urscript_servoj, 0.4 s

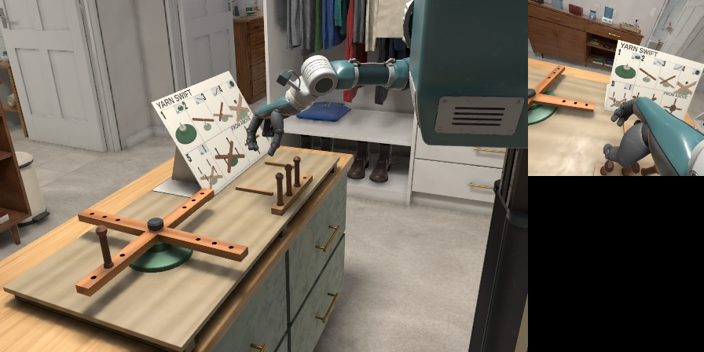R joints -27 61 13 132 33 -60 72, 425 -304 214, 20 31 -93, 87 -49 2, 42, tips 15 19 124, 24 76 126, 6 75 125, -10 40 65, -21 39 60. Torso joints 684. Base. Camera 169 756 619, 22 -89 -40, -98 -22 -4
servoj([-0.4784, 1.0574, 0.2350, 2.2957, 0.5815, -1.0502, 1.2568])
rq_move(144)
set_thumb([0.015, 0.019, 0.124])
set_index([0.024, 0.076, 0.126])
set_middle([0.006, 0.075, 0.125])
set_ring([-0.010, 0.040, 0.065])
set_little([-0.021, 0.039, 0.060])
set_torso([0.684])
set_base([0.000, 0.000, 0.0000])

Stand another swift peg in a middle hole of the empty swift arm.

servoj([-0.8507, 0.8943, 0.6710, 2.2350, 0.7773, -0.9161, 0.9777])
rq_move(143)
set_thumb([0.014, 0.019, 0.124])
set_ring([-0.010, 0.040, 0.066])
set_base([0.000, 0.000, 0.0003])
